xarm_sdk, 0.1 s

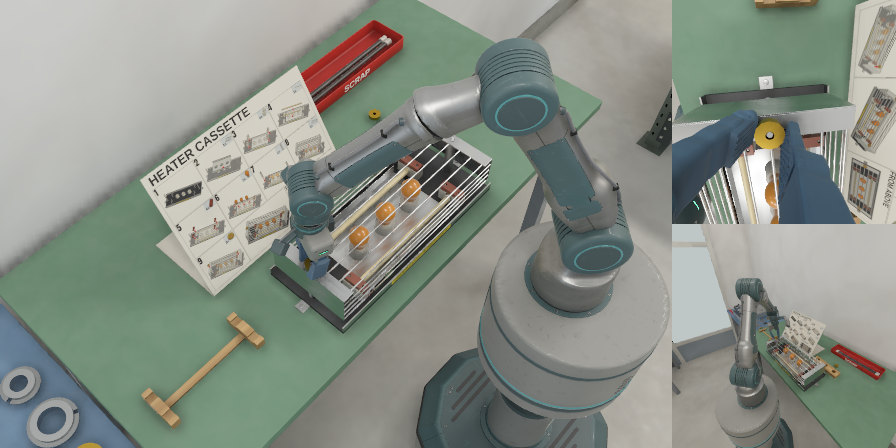R 422 341 131, 12 -4 -99, 93 -34 12, 28. Base. Camera -172 858 1347, 41 -41 -82, -72 -69 -2
arm.set_servo_cartesian([422.1, 340.9, 131.1, 173.0, -0.3, 69.9])
arm.set_gripper_position(262)
base.move(0.0, 0.0, 0.0)

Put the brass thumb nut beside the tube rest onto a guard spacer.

arm.set_servo_cartesian([419.6, 337.3, 129.6, 173.1, -0.3, 59.9])
arm.set_gripper_position(175)
base.move(-0.1, 0.1, 0.0)
